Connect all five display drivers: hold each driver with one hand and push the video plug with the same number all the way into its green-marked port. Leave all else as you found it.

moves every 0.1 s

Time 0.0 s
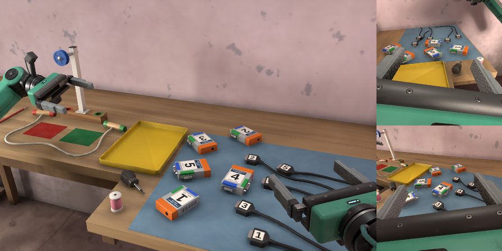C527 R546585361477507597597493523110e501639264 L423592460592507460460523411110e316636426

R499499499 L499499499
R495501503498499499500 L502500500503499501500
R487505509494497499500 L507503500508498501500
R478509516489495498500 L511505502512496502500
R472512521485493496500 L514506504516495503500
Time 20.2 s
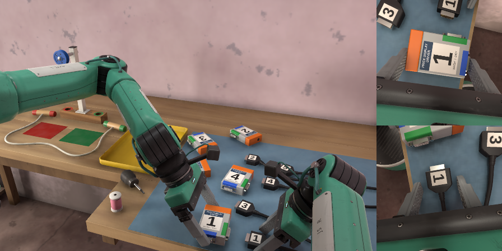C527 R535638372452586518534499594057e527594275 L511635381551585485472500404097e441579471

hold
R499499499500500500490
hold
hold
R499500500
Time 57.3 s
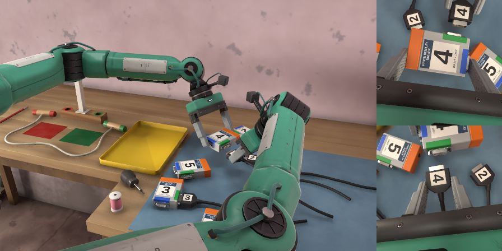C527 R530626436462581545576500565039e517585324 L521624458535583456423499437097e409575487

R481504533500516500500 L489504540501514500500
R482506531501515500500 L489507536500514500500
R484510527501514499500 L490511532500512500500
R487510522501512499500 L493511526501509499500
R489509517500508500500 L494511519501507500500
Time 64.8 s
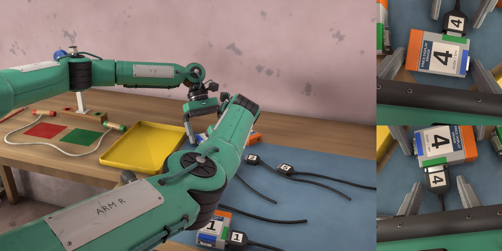C527 R519637464476582551591500542057e498584349 L516638480524583449410500457110e413582485

hold
hold
hold
R499486497 L499485498
R500475496 L500472497500499500500
R507471487501499500500 L505470493500496500500
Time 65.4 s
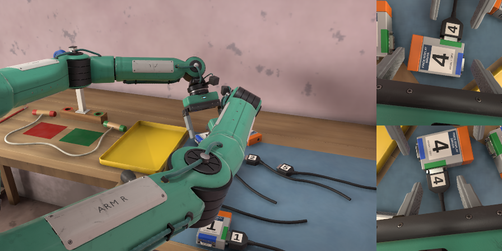C527 R519631464476582552591500542057e499582347 L517631479524583449410499456110e412580486

R514474476 L512477488500491500460
R524479464501499501500 L519485481500487500460
R528482459502498501500 L522490477500484499460
R530485456502498501500 L523494476500483499477e507496498
R529488455501498501500 L524495476499483500500e509493497
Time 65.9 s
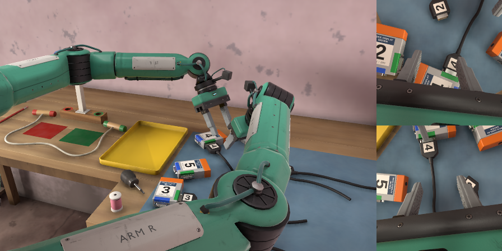C527 R533621444474581553590499545057e515580328 L528625469537583457425500434058e413577486

R529491455501498501500 L524496476499483500500e513495496
R531494455501498501500 L524499476500483499500
R531496456501498501500 L524500476500483499500
R529500457501498501500 L523503476500483499500
R527502460501498501500 L522504478500484499500
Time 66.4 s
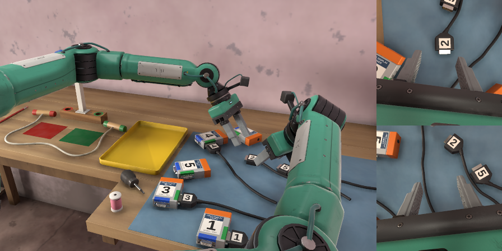C527 R549620421471579554588500548057e524582309 L541626457549582471449500414058e420574483

R524503464 L519505480500486500500
R519503471501499501500 L516504484500489500500
R514503478 L512502487500492499500
R507501487 L505501493500495499500
L501499497500498500500
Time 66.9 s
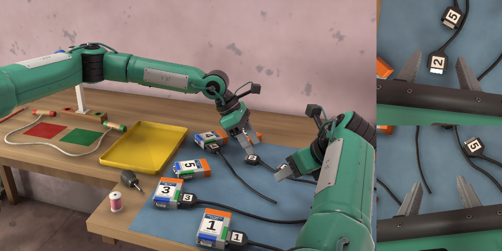C527 R557621409470578554587500549057e527584299 L547628450554582479463500407058e426573481

hold
R499499500
L499501499
L499506498
L499512498500501500500
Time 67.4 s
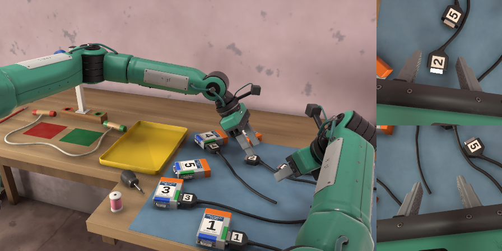C527 R557621410470578554587500549057e527584299 L547630450553582479463500407058e426573480

L499517498
L499518499
R499499498 L499515499
L499510499
hold
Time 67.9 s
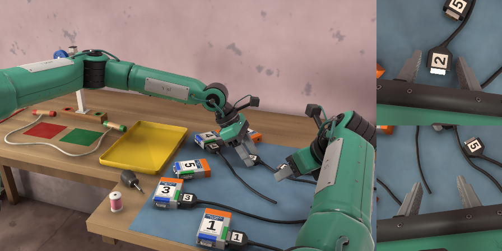C527 R557621410470578554587500549057e527584299 L547638450553582478462500407058e427578480

R499499499
L499499499501500500489
hold
hold
hold
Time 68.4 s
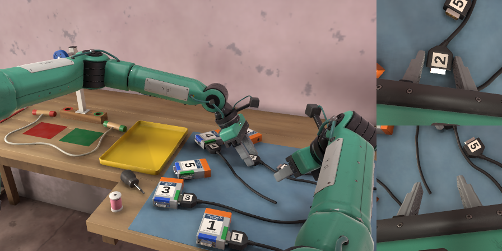C527 R557622410470578554587500549057e527584299 L547638450553582479462500407047e427578480

L500499499500500500481
hold
L499500499
hold
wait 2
L499486499
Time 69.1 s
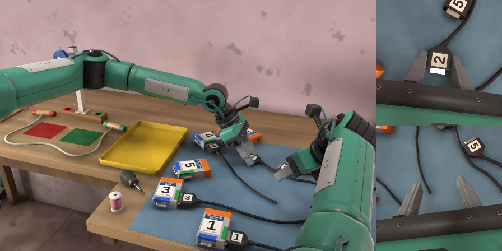C527 R557622410470578554587500549057e527584299 L547638450553582479462500407039e427578480

L498474497
L492470489e496484503
L484476479500499500500
L477483469
L472489464500498500500
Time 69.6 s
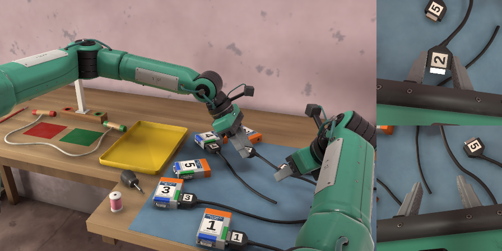C527 R557621410470578554587500549057e527584299 L540626441553582480464501407039e423571482

L469496460
L469500460499498500500
L472504463
L475508467500499500500
L480511474500499501500
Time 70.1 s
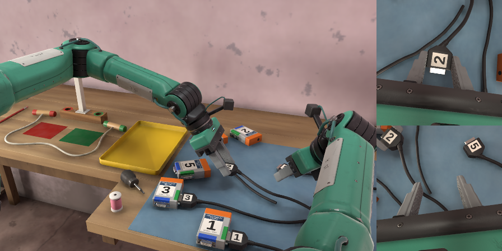C527 R557621410470578554587500549057e527584299 L525629422554582481467501406039e418570484

L485513480500499501500e503503499
L491517488
L497519495
L499517499
L500511500
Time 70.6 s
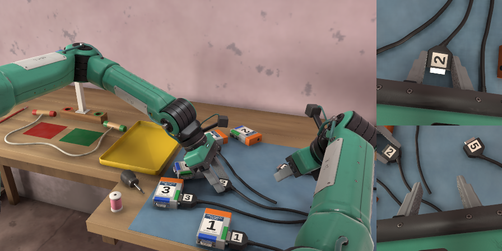C527 R557622410470578554587500549057e527584299 L522638419554582482467500405039e419574484

L499505499
hold
L499501499500500500500
hold
L499501499500500500518
hold
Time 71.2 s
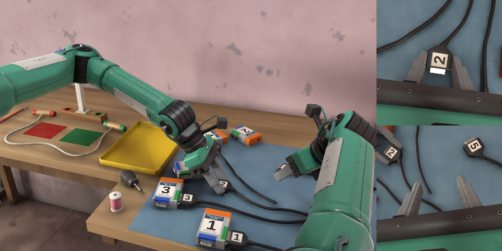C527 R557621410470578554587500549057e527584299 L522638419555582482467500405048e419575484

hold
hold
hold
hold
L500486500
L502472500
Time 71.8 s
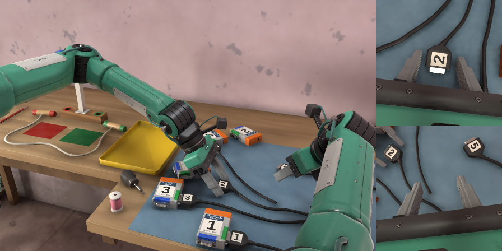C527 R557622410470578554587500549057e527584299 L522637419554582482468500405057e418574484

L511468503500503500500
L522476508500506500500e511488496
L534483513499508499500e517493493
Re499500503 L541488516499509498500e522499490
L543493517499510498500
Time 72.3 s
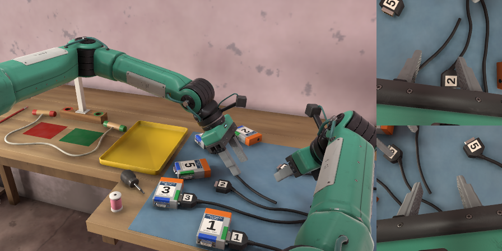C527 R557622410470578554587500549057e527584299 L536626424553581475457500410057e424569482

L544495517499511498500
L544499517500511499500
L543503517500511498500
L540505516500510498500
L535507514500508499500
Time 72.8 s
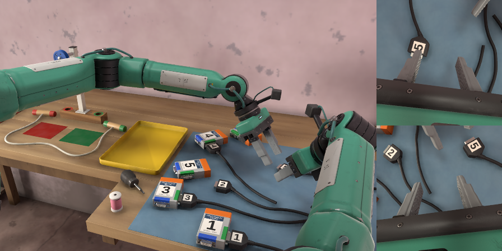C527 R557622410470578554587500549057e527584299 L559626433548580463440499420057e440576472

L528506511500506499500
L520505508500505499500
L510503504
hold
hold
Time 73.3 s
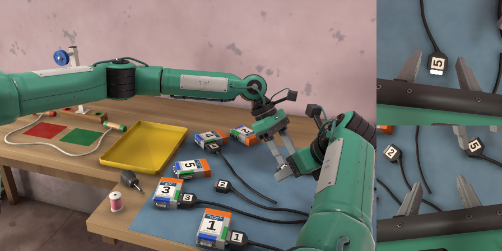C527 R557622410470578554587500549057e527584299 L568629437545579459434499425057e449579464

hold
hold
hold
L499504499500501499500
L498510498
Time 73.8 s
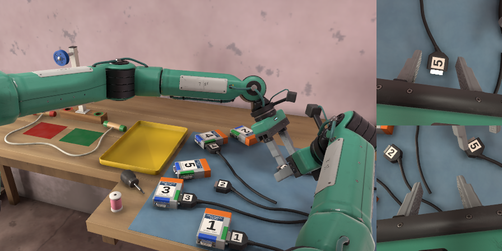C527 R557621410470578554587500549057e527584299 L568630437546579459434500425057e449580464

L498516498
L499518499501500499500
L499516499
L499510499
L499504499
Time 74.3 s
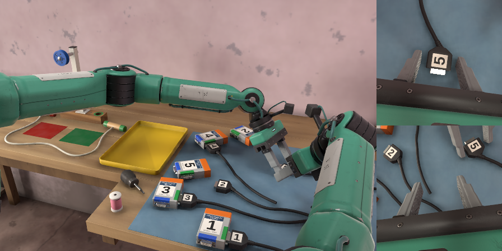C527 R557622410470578554587500549057e527584299 L568638437546579459433501425057e449584463

hold
hold
L499499499500500500490
hold
hold
hold
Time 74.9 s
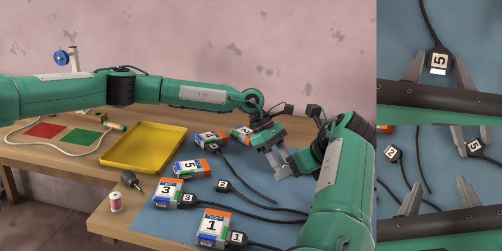C527 R557622410470578554587500549057e527584299 L568638437546579459433501425047e449585463

L499499499500500500481
hold
hold
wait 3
L499486499
L497474499500501500500
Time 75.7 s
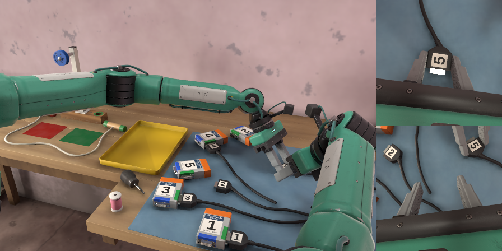C527 R557622410470578554587500549057e527584299 L568637437546579459433500425039e449584463

L486471497500506500500
L474477494500512500500
L465488492500516500500
L461497492500518500500
L466506493499516500500e488506509
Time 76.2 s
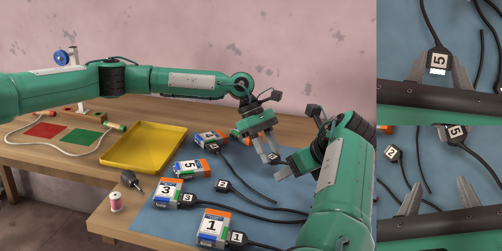C527 R557621410470578554587500549057e527584299 L555628434537579451419501441039e441581471

L474512494499513500500
L485518496500508500500
L494520497
L499518498
L500511499
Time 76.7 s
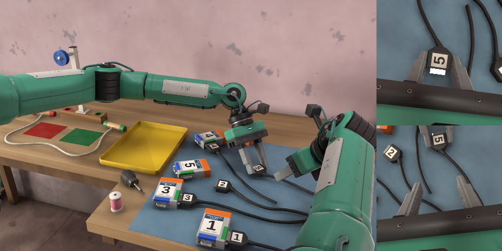C527 R557622410470578554587500549057e527584299 L548637433530578446412500452039e438585472

L499504499
hold
L499499499
hold
L499499499500500500518
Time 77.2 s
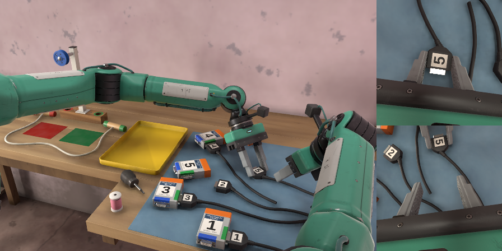C527 R557621410470578554587500549057e527584299 L548638433530578446413500452041e438586472

hold
hold
hold
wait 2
R497499505 L500485499
R494499511 L497472499
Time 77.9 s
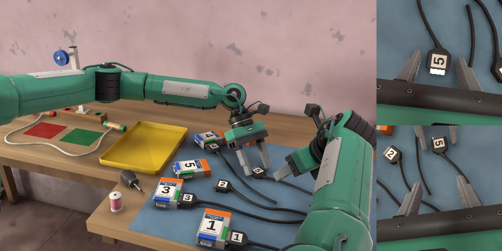C527 R557622411470578554587500549057e526584300 L548634433530578446413500451057e438585472

R491500516500499500500 L485469501501503501500
R490501519 L470475503503505502540
R489502522 L456483504504508502540
R489503522 L445489504504510502540
R489505521500500499500 L442495505504511502519e462491519
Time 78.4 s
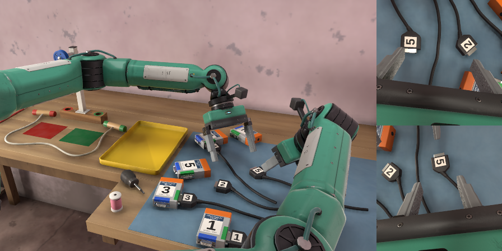C527 R552623423469579554587500550057e523583310 L527625435522582447407501463110e425579480

R489508521 L441499505505511502500e461493517
R490508519500499500500 L447504504504510502500e465497513
R492508516 L452507503504509502500
R493507513 L461507503503508502500
R495505509 L471506502502506502500
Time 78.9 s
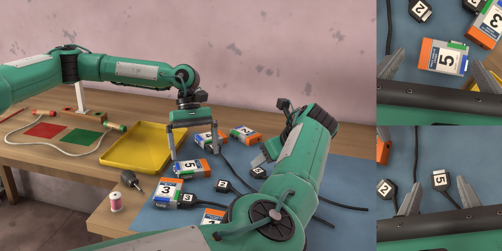C527 R547628432468579553586500551057e518584321 L503628438511586451402500478110e406576488

R497502504 L484503500501503501500
hold
hold
hold
R499505498500500499500 L500505500500501500500
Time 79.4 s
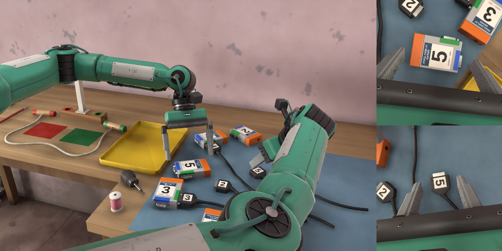C527 R547628433469579553586500550057e518584323 L500629439510587451402500480110e404576488

R499512498 L500511500
R500517498 L500516500
R500519498 L500517499
R499515498 L500514499
R498509498 L499510499
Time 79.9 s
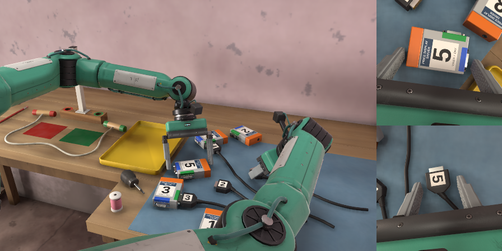C527 R547637433469579553586500551057e517588323 L500637439510586451402500480110e404580488

R499504498 L499504499
hold
R499499499 L500499499
R499499499500500500490 L500499499501501500494
hold
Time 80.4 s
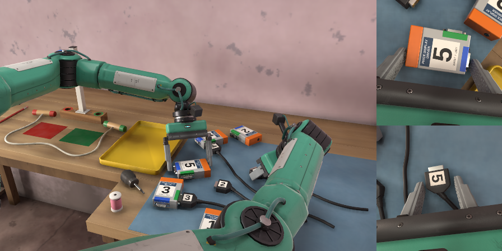C527 R547638433469579553586500551047e516589324 L500638439509587451402500481104e404580488

L499499498500500500500
hold
hold
R499499498500500500481 L500499499500500500481
hold
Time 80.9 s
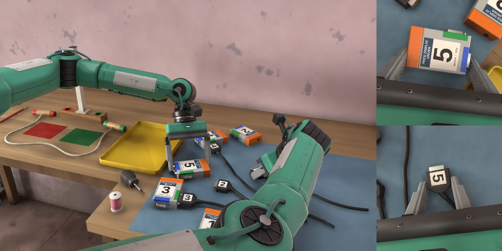C527 R547638433469579553586500551039e516589324 L500638439509587451402500481097e404580488

hold
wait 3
R499494498500501500500 L511494503500499500500
R499489499500503500500 L523489508500498500500
R499490499500505500500 L534490512501497500500
R499495499501506500500 L539495515501497500500
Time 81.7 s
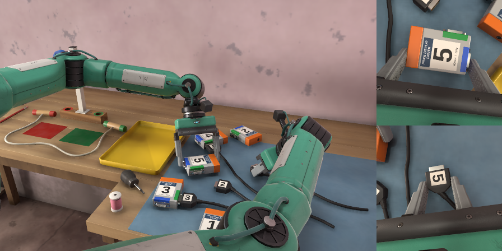C527 R547636433471579554588500547039e517588322 L509635442510587451402500479097e411580486

R499497499501506500500 L542497516500497500500e538500486
R499498499500506500500 L542498516500497499500e539500484
R499498499500506500500 L543499516500496499500e541502481
R499499500500506500500 L542499516501496499500e541501479
R499499499500505500500 L539499515501497500500
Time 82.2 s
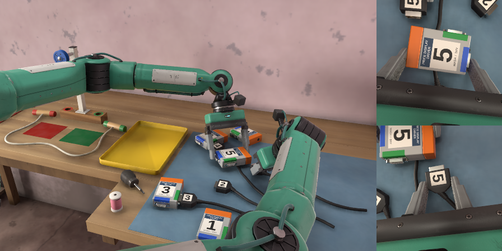C527 R547635434477579557593500537039e519588317 L532635451513586451404499473097e431580477

R499499499501505500500 L534500513501497500500
R499499499501504500500 L528501510500497499500
R499500499500503500500 L521501507
R498501501 L511505504501499499500
R498503502 L503508501
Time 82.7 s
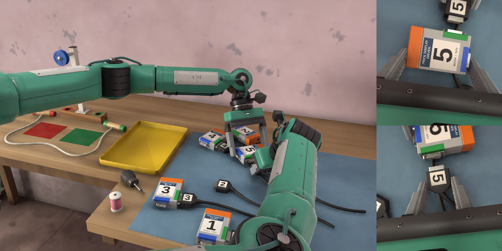C527 R547636434481579558595500531039e520589316 L545637456514587452405499470097e445581468

L500507500
hold
L500506499
hold
hold
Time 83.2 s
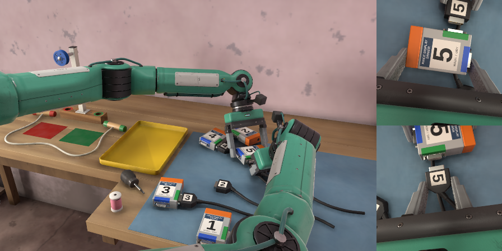C527 R547637434481579559595500531039e519589317 L545637456514586452405499470097e445581467

R498498502 L499503499
R497496505499500502500 L500502498
R497496506 L500502498
R498497504
hold
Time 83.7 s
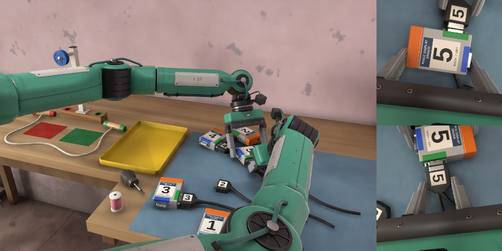C527 R546636437480579558595502531039e518588320 L545637456514587452405499470097e445581467

R500499499
hold
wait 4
R501499500
hold
hold
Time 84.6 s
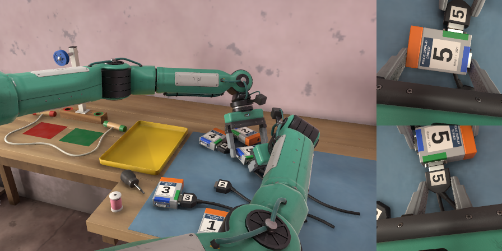C527 R546636437479579558595502531039e518588321 L546637456515587452405499469097e445581467

R500499499501501501500
R500499500501501502500
R499499501
R499499502500500501500
R498500505 L500503497
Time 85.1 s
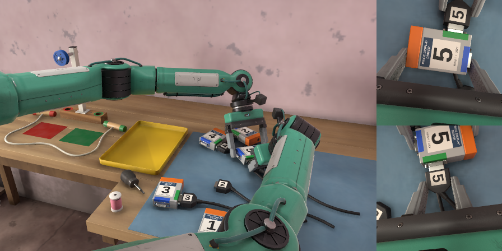C527 R546636437478578558595504531039e517588322 L546637456515587452405499469097e445581467

R497500507501501500500 L500503496
R496501508
R496501510 L500503494
R496501510
R495501510502501500500
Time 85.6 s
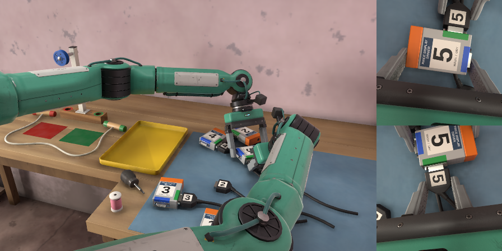C527 R546636439477579557595505531039e516588325 L546637457515587453405499469097e445581467

hold
R496501508
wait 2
R496501509 L501504493
R496501511 L501505494
hold
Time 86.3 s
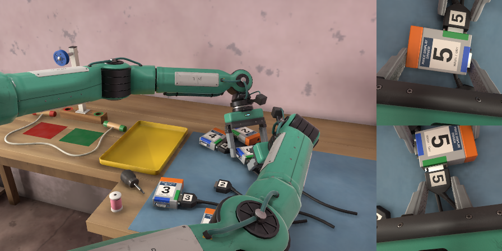C527 R546636439477579557595505531039e515588326 L546637457515587453405499468097e445581467

hold
hold
R496501511
R496501512
hold
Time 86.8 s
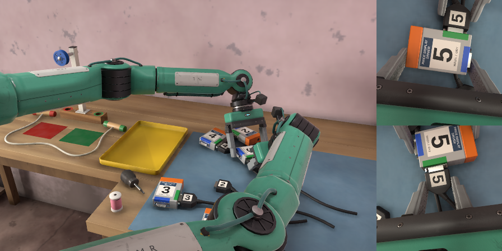C527 R546636440477579557595505532039e515588327 L546637457515587453405499468097e446581467

R495501511
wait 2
R495501512 L501505493
hold
R495501512 L501505493
R495501511
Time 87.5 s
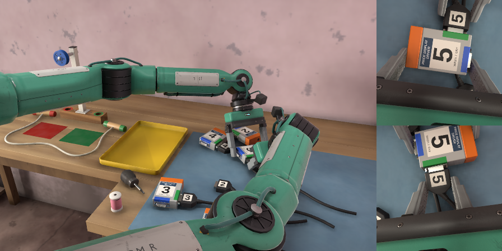C527 R546636440477579557595505531039e514587327 L546637458515587453405499468097e446581467

hold
hold
R497500507 L500503494
R499500504 L500502496
R500499500 L499502497
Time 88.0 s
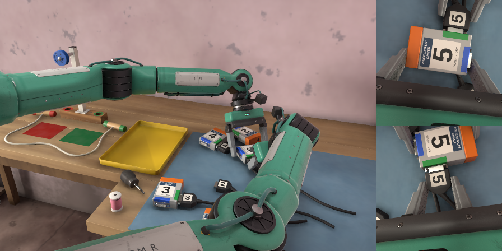C527 R547636441477578558595505531039e514588327 L546637458515587453405499468097e446581467

R500499497501501499500 L499501498
L498501498
hold
R500499499
R500499499500500500500 L498500499
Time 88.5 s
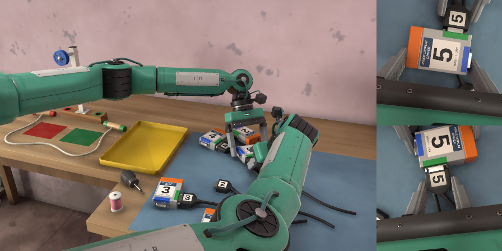C527 R546636441478578558595504531039e515588326 L546637458515587453405500469097e446581467

R500499499
hold
L499500498
hold
R500499499500500499518 L499500498500501500513
hold
L499500498
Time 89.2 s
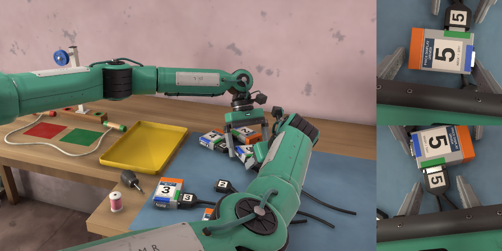C527 R547636441478579558595504531057e515588326 L546638458515587452405499469110e446581467

hold
hold
hold
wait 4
R498499497
hold
